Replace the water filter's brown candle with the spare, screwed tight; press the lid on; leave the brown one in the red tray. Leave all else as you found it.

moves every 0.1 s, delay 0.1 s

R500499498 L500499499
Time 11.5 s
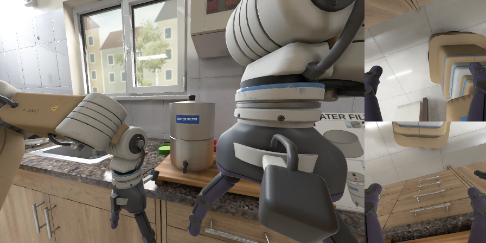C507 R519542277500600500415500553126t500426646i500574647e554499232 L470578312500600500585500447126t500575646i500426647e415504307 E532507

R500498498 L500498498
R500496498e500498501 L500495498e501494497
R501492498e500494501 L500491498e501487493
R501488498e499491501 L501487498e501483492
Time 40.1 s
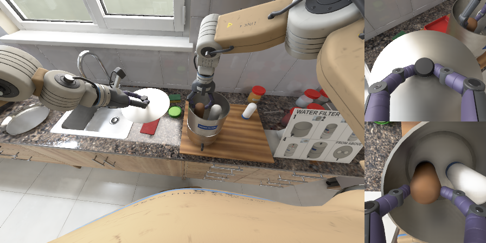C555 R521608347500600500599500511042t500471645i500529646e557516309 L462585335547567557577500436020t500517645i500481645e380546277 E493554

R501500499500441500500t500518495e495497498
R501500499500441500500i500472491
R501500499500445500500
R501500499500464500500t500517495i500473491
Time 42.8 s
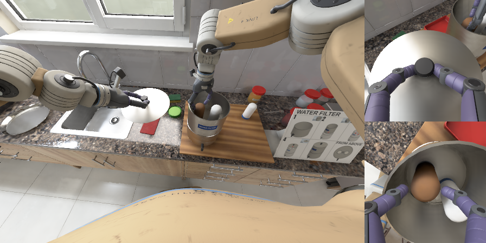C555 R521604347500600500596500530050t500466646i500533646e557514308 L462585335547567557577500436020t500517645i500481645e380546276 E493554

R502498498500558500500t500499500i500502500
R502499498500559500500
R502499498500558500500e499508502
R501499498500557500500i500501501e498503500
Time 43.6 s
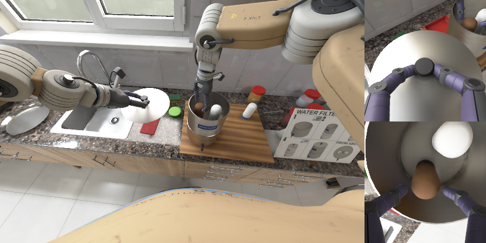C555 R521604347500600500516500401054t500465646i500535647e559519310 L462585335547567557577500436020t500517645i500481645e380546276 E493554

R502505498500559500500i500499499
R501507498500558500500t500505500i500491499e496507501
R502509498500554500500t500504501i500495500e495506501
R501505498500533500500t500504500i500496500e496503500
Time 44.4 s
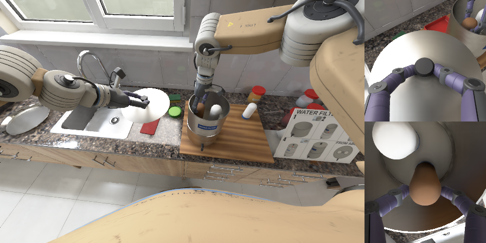C555 R521608347500600500455500410043t500470645i500529646e558519310 L462585335547567557577500436020t500517645i500481645e380546276 E493554

R501499498500441500500i500462484
R501499498500442500500t500524492i500465486
R502499498500442501500t500522493i500467488e498498499
R501499498500443501500t500521494i500469489e500503501
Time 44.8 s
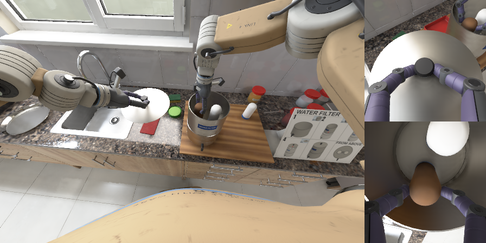C555 R521608347500600500540500408043t500470645i500529646e557516309 L462585335547567557577500436020t500517645i500481645e380546276 E493554

R501499498500441500500t500520494i500470489e498505501
R501499499500441500500i500470490e497503500
R501499499500441500500i500471490e497501499
R501499498501441500500t500519495e497502500
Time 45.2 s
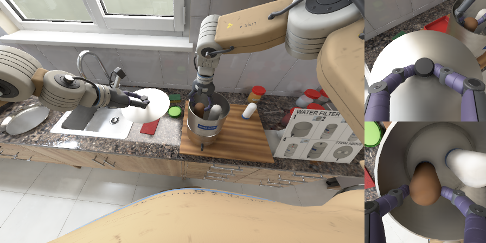C555 R521608347500600499596500471043t500470645i500529646e557516309 L462585335547567557577500436020t500517645i500481645e380546276 E493554

R501499498500442500500e498503500
R501499499500441500500e497502500
R501499499500441500500
R501499498500442500500
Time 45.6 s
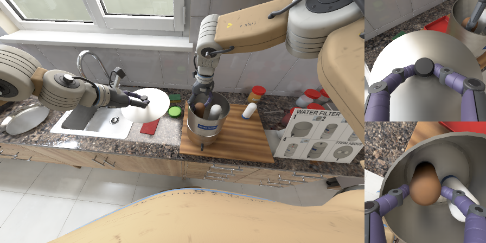C555 R521608347500600500584500555043t500470645i500529646e556515308 L462585335547567557577500436020t500517645i500481645e380546276 E493554

R501499498500446500500t500514497i500478494
R501499498500466500500t500505499i500492499
R501498498500493500500t500499500i500501500
R501495498500522500500t500497500i500503500
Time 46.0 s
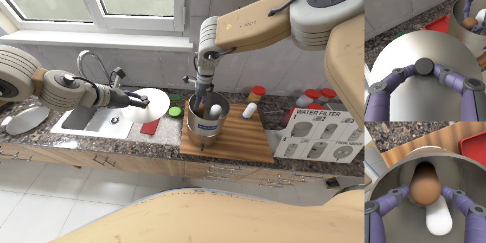C555 R521608347501600500548500588045t500469646i500531647e555512307 L462585335547567557577500436020t500517645i500481645e380546276 E493554

R501491499500545501500t500496500i500503500
R501490498500556501500
R502492498500558500500i500502500
R502495498500559500500
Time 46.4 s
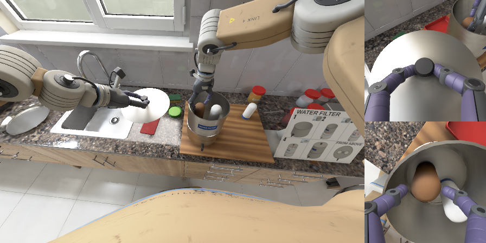C555 R521604347500600500595501531052t500465646i500533647e557514308 L462585335547567557577500436020t500517645i500481645e380546276 E493554

R502498498500558500500
R502499498500559500500i500501500
R502499498500559500500
R501499498500557500500t500499500e495505501
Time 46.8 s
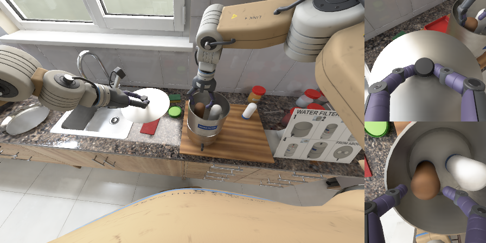C555 R521604347499600500585501447053t500465646i500534647e559519310 L462585335547567557577500436020t500517645i500481645e380546276 E493554

R501499498500558500500e495499499
R501499498500558500500e495500499
R502499498500558500500e496503500
R501501498500558500500e496503500
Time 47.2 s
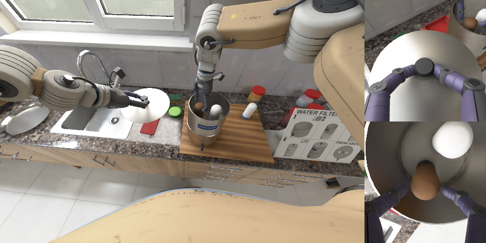C555 R521604347500600500526500403054t500464646i500535647e559518310 L462585335547567557577500436020t500517645i500481645e380546276 E493554

R501505498500558500500i500499500
R502508498500558500500t500505500i500492499e496510502
R502508498500554500500t500504500i500495500e497508501
R502505498500533500500t500505500i500495500
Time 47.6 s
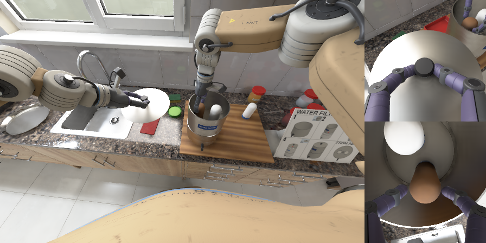C555 R521607347500600500436500423047t500467646i500531646e558521310 L462585335547567557577500436020t500517645i500481645e380546276 E493554

R501501498500507500500t500501500i500498500
R501500498500478500500t500513497i500480495
R501500498500455500500t500525492i500463486
R502499498500444501500t500532487i500455478
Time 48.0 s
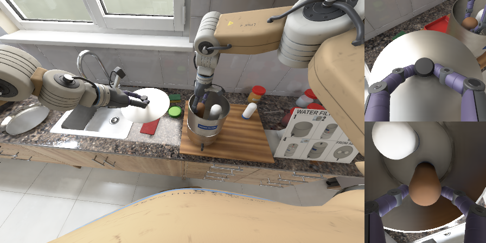C555 R521608347500600500456500410044t500469645i500529646e558520310 L462585335547567557577500436020t500517645i500481645e380546276 E493554

R502499498500442501500t500530489i500458481
R502499499500442500500t500528490i500460482
R501498498500440500500t500526491i500462484
R501498498500442500500t500524493i500464486e496499499
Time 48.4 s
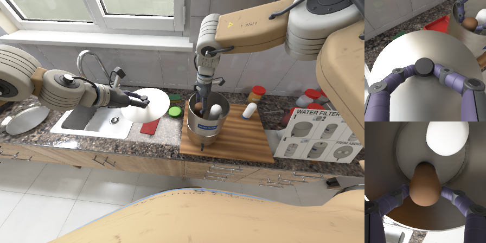C555 R521608347500600500540500408043t500470645i500529646e557516309 L462585335547567557577500436020t500517645i500481645e380546276 E493554

R501499499501442500500i500465487e498503501
R501499499500441500500t500523493i500466487e498503500
R501499498500441500500t500522493i500467487e497503500
R501499498500441500500t500521494i500468489e498502500
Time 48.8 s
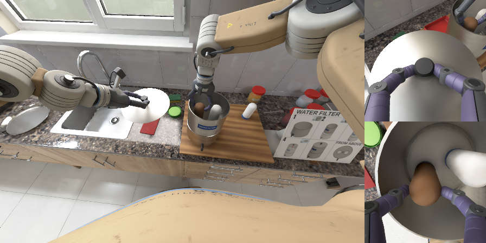C555 R521608347500600500596500471043t500470645i500530646e557516309 L462585335547567557577500436020t500517645i500481645e380546277 E493554

R501499499500442500500t500520494i500469489e498502500
R501499499500441500500e497502500
R501499498500441500500i500470489
R501499499500442500500
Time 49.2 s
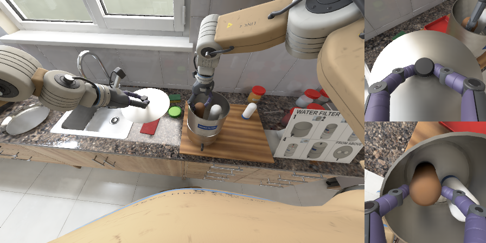C555 R521608347500600500584500554043t500470645i500530646e556515308 L462585335547567557577500436020t500517645i500481645e380546276 E493554

R501499499500445500500
R501499498500466500500
R501499498500487500500
hold
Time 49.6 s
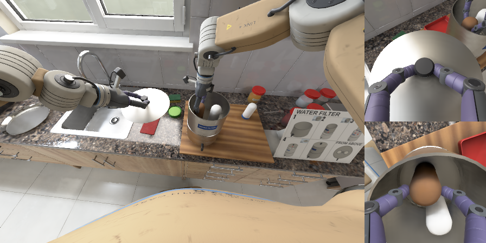C555 R521608347501600500545500589043t500470645i500530646e555512307 L462585335547567557577500436020t500517645i500481645e380546276 E493554

hold
R501499498500501501500t500515496i500477493
R501498498500506501500t500505499i500492498
R501495498500525500500t500499500i500501500
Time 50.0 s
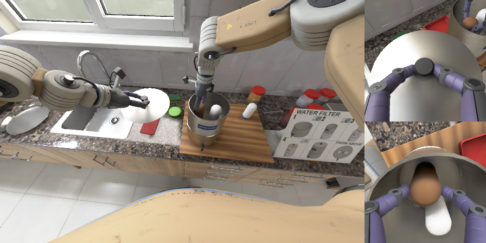C555 R521608347500600500549500587044t500470645i500530646e555512307 L462585335547567557577500436020t500517645i500481645e380546276 E493554

R501491499500544500500t500497500i500503500
R501490499500554500500t500496500i500503500
R501492498500558500500t500497500
R501495498500560500500i500502500
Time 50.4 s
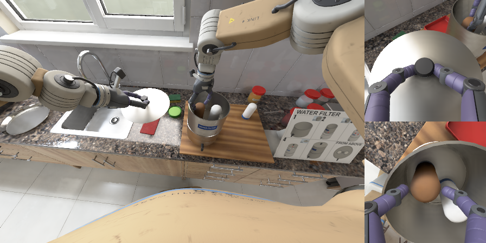C555 R521605347500600500595500532051t500466646i500534646e557514308 L462585335547567557577500436020t500517645i500481645e380546276 E493554

R502498498500559500500
R502499498500559500500
R502499498500559500500t500499500
R502499498500559500500e496505501
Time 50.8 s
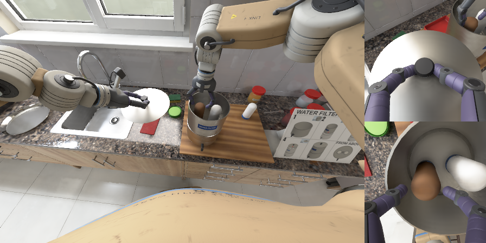C555 R521604347499600500586501448053t500465646i500534646e559519310 L462585335547567557577500436020t500517645i500481645e380546276 E493554

R502499498500559500500e496499499
R501499497500559500500
R501499498500558500500e495502500
R502502498500559500500e495502500
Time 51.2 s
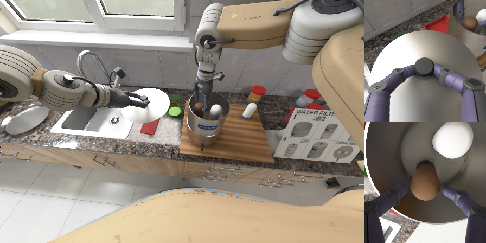C555 R521604347500600500515500401053t500464646i500534646e559519310 L462585335547567557577500436020t500517645i500481645e380546276 E493554

R502504498500558500500e496503500
R502507498500559500500t500505500i500492499e496508501
R501507498500555500500t500504500i500495500e496507501
R501504498500534500500t500504500i500495500e496503500
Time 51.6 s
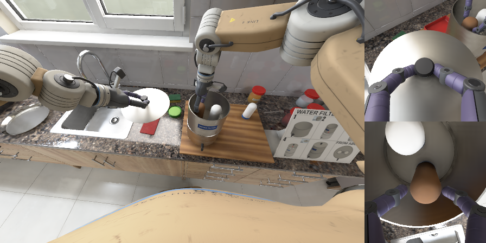C555 R521607347500600500436500423047t500467646i500531646e558520310 L462585335547567557577500436020t500517645i500481645e380546276 E493554

R502501498500507500500t500501500i500499500e497502500
R502500498500478500500t500513497i500480495
R501500498500455500500t500525492i500463486 Lt500473486i500542474
R501499498500444500500t500532488i500455478
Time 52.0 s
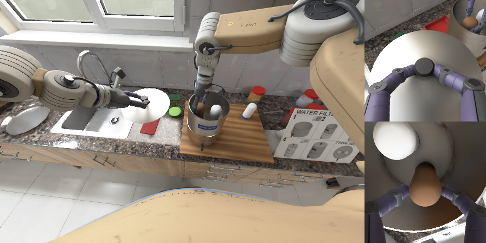C555 R521608347500600500456500410043t500470645i500530646e558519310 L462585335547567557577500436020t500517645i500481645e380546276 E493554

R501498498500442501500t500529489i500458480
R501498499500442500500t500528490i500460482
R501498499500442500500t500525492i500463485e496498498
R501498498500441500500t500523493i500465487e498502500
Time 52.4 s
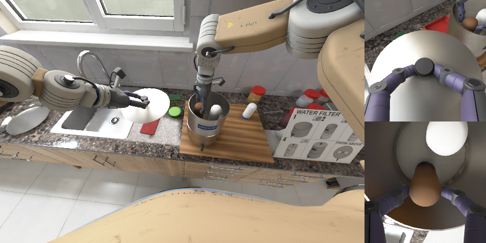C555 R521608347500600500539500408043t500470645i500529646e557516309 L462585335547567557577500436020t500517645i500481645e380546276 E493554

R501498498500441500500t500522493i500467487e499502500
R501498498500441500500i500468488e497502500
R501498498500441500500t500521494i500469489e497502500
R501498498500441500500t500520494e497502500
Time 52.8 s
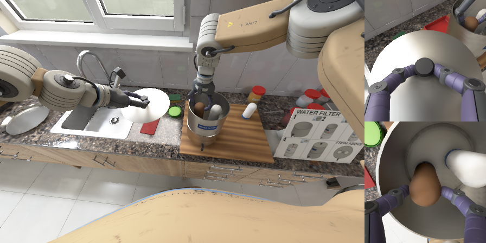C555 R521608347500600500595500470043t500470645i500529646e557516308 L462585335547567557577500436020t500517645i500481645e380546276 E493554

R501498498500441500500e497502500
R501498498500442500500i500470489e497503500
R501498498500441500500
R501498498500440500500
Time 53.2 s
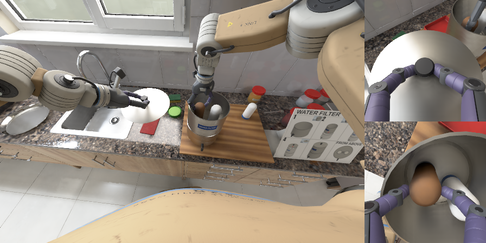C555 R521607347500600500584500554043t500470645i500529646e556515308 L462585335547567557577500436020t500517645i500481645e380546276 E493554

R501498498500446500500t500515496i500477493
R501498498500467500500t500505499i500492498
R501498498500492500500t500499500i500501500
R501495498500522500500t500497500i500503500
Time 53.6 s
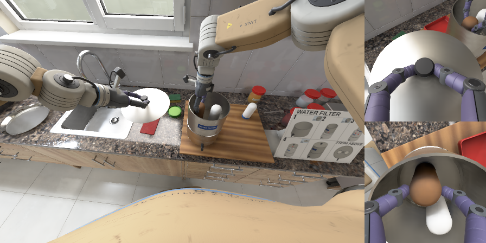C555 R521607347501600500548500588046t500469645i500531646e555512307 L462585335547567557577500436020t500517645i500481645e380546276 E493554

R502492499500544501500t500496500i500503500
R502491499500555501500
R502493498500558500500t500499500
R502496498500558500500t500499500i500501500
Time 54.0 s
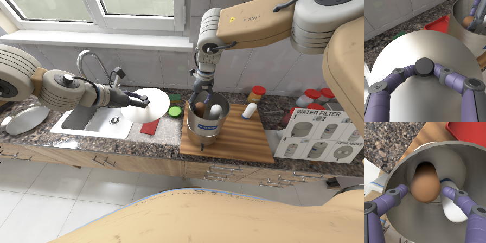C555 R521604347500600500595500533052t500466645i500534646e557514308 L462585335547567557577500436020t500517645i500481645e380546276 E493554

R501499498500558500500i500501500
R501501498500558500500
R502503498500558500500i500499500e497511503
R502506498500558500500t500505500i500492499e496508502
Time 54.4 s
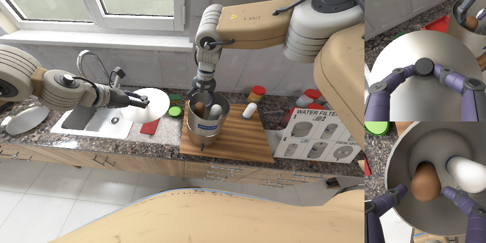C555 R521605347499600500587500450053t500465645i500534646e559519310 L462585335547567557577500436020t500517645i500481645e380546276 E493554

R502507498500554500500t500504501i500495500e496507501
R501504497500533500500t500504500i500495500e496507501
R501501498500508500500t500501500i500497500
R501499498500481500500t500514497i500480495
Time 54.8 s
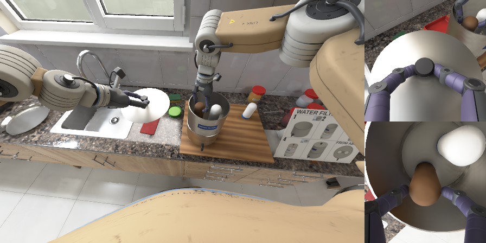C555 R521607347500600500553500415047t500468646i500531647e559521310 L462585335547567557577500436020t500517645i500481645e380546276 E493554

R501499498500462500500t500525492i500463486
R501499498500453500500t500530488i500456479
R501499498500449500500t500527490i500461483
R501498498500449500500t500525491i500463485
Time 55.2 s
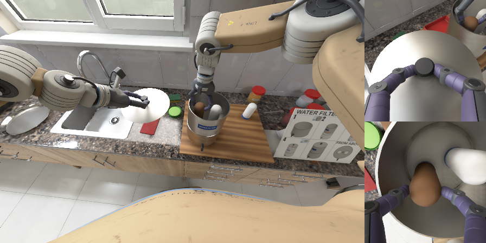C555 R521607347500600500593500463042t500470645i500529646e557518309 L462585335547567557577500436020t500517645i500481645e380546276 E493554

R501498498500449500500t500522493i500466487
R502499498500449501500t500521494i500468489e497498499
R502498498500448501500t500520494i500470489e499503501
R501498498500450500500t500519494i500471490
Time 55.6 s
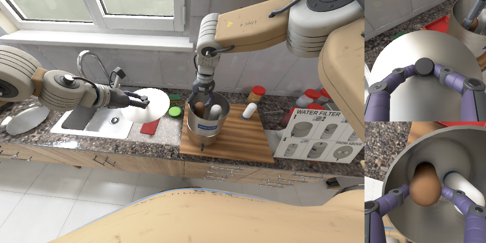C555 R521607347500600499593500538043t500470646i500529646e557516308 L462585335547567557577500436020t500517645i500481645e380546276 E493554

R501499498500454500500t500519495i500472491
R501499498500470500500t500518495
Ri500473491
hold
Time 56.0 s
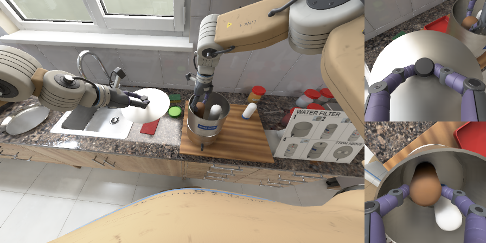C555 R521607347501600499567500574043t500470646i500530646e556514308 L462585335547567557577500436020t500517645i500481645e380546276 E493554

hold
R502499498500501501500t500509498i500486497
R502499498501502501500t500501500i500499500
R503499498506505505500t500498500i500502500
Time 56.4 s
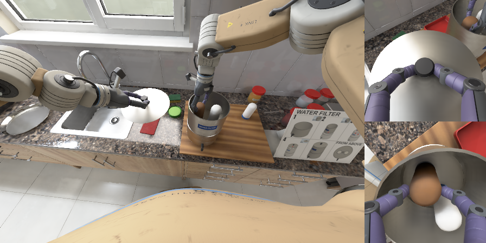C555 R521607347500600500568500573045t500469646i500530646e557513308 L462585335547567557577500436020t500517645i500481645e380546276 E493554

R503498497511507510500t500496500i500504500
R504498497513508513500
R504499497514509514500t500499500i500501500
R502501496514509513500
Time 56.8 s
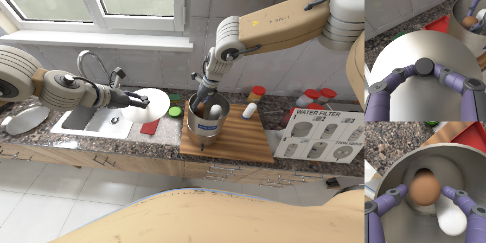C555 R522607347485597519576499565052t500466646i500534646e574512308 L462585335547567557577500436020t500517645i500481645e380546276 E493554

R501502496514509511500i500495500
R501501497509506507500
Ri500495500
Rt500505499i500493498
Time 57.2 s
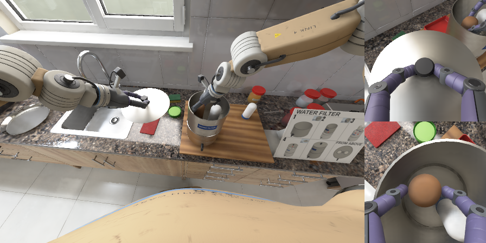C555 R521608347477591533582500558048t500466646i500531647e582514308 L462585335547567557577500436020t500517645i500481645e379546276 E493554

R500498499t500518496i500475492
Rt500529490i500460482
R500498499500498500500t500532488i500455478
R501498499500491500500t500533487i500454477
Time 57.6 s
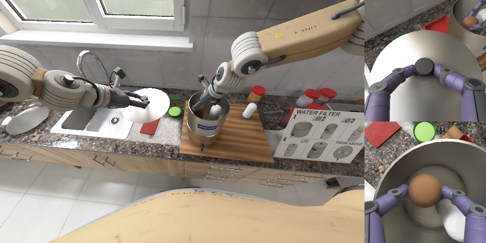C555 R521608347477592533581500559043t500469645i500529646e582514308 L462585335547567557577500436020t500517645i500481645e380546276 E493554

R502497499500483500500
R502497500500474500500
R502497500500470501500
R502497500500468501500
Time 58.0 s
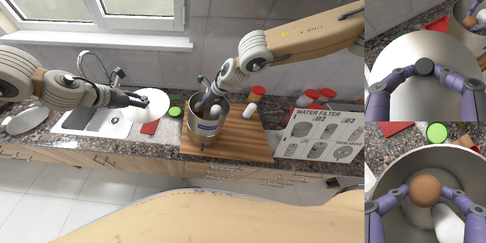C555 R522608347468592524561500579043t500470645i500529646e586515307 L462585335547567557577500436020t500517645i500481645e380546276 E493554

R501496500500468500500e497498500
R500496500500471500500e483486499
R500496500500476500500e471478498
R500495499500486500500e477484498
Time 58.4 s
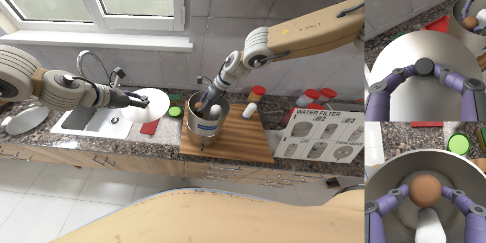C555 R521607347461592508521500598043t500470645i500529646e585513306 L462585335547567557577500436020t500517645i500481645e379546276 E493554

Re491495499
hold
hold
R502497499
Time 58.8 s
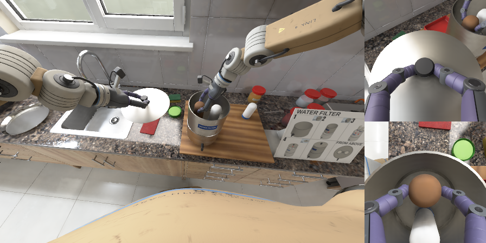C555 R521606347460592505514500599043t500470645i500529646e580508306 L462585335547567557577500436020t500517645i500481645e380546276 E493554

R501495499
hold
hold
R501497499
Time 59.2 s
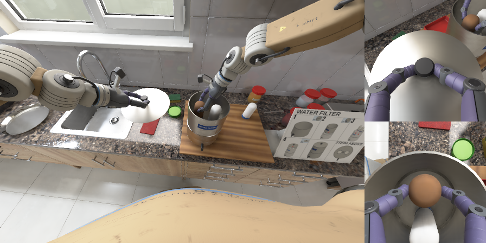C555 R521606347460592505514501599043t500470645i500529646e580507306 L462585335547567557577500436020t500517645i500481645e380546276 E493554

hold
R501497499
R501493498
R501484498
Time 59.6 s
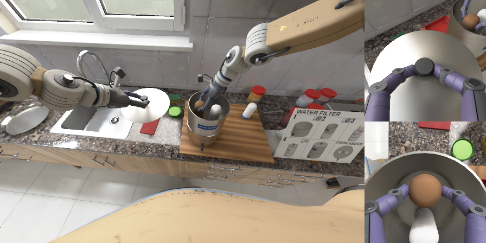C555 R522605347460592505514501599043t500470645i500529646e580507305 L462585335547567557577500436020t500517645i500481645e380546276 E493554

R501468498501505500500e507486492
R501453498500511500500e513482488
R501445497500514500500e512479486
R502443498500515500500e508477483
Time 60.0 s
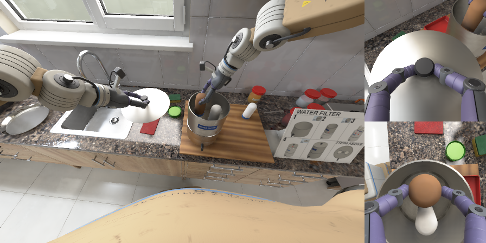C555 R522587347461591511527500596042t500470645i500529646e585499300 L462585335547567557577500436020t500517645i500481645e380546276 E493554

R511452499500515500500
R524462501500514500500
R542477503499512500500e527497488
R556490505499510500500e537509490
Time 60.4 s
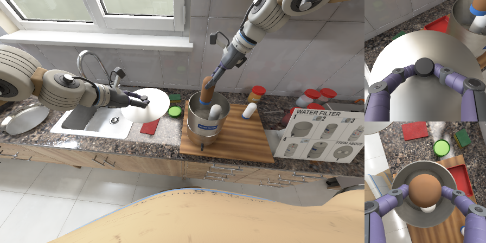C555 R532572348464591519546500589042t500470645i500529646e594492292 L462585335547567557577500436020t500517645i500481645e380546277 E493554

R564497506500509499500e538514489
R566499506500509499500e536517489
R561501508500510499500
R553506512500510499500
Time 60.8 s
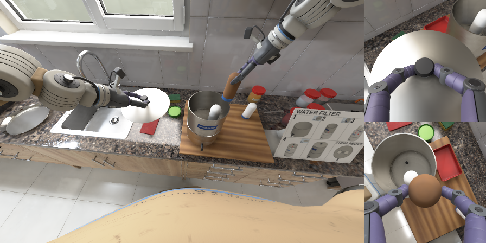C555 R558572351466591523558500582042t500470645i500529646e610499286 L462585335547567557577500436020t500517645i500481645e379546276 E493554

R537516521500510499500
R519526530500511499500
R503534538500512499500
R495540542500512499500
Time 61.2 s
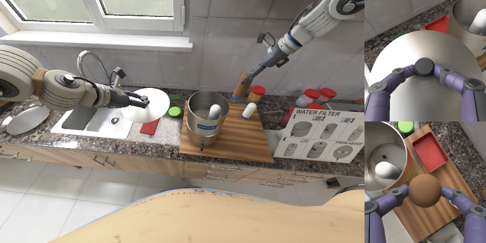C555 R569582364471592527570501571042t500470645i500529646e608505292 L462585335547567557577500436020t500517645i500481645e379546277 E493554

R490543541501512500500
R487543538502512500500
R484543532502511500500 L500498497501501500500
R480544526502510500500
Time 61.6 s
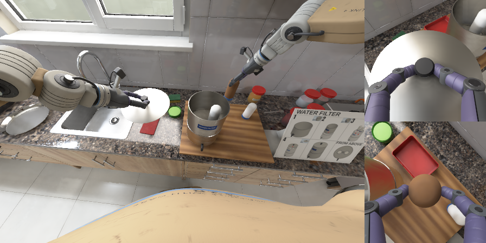C555 R565601381476592531581501558042t500470645i500529646e595518305 L462585335547567557577500436020t500517645i500481645e379546276 E493554

R476545520502510500500 L499498498500500500500
R473545515502510500500
R476537511501508500500
R481528506501506500500
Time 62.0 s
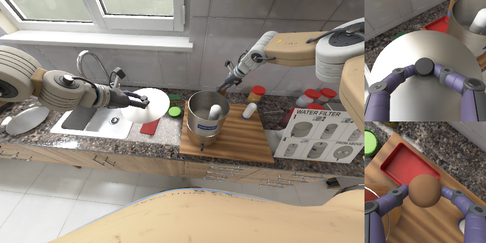C555 R556620389481592534588501547042t500470645i500529646e581534311 L462585335547567557577500436020t500517645i500481645e379546276 E493554

R489515502
hold
hold
L501498498
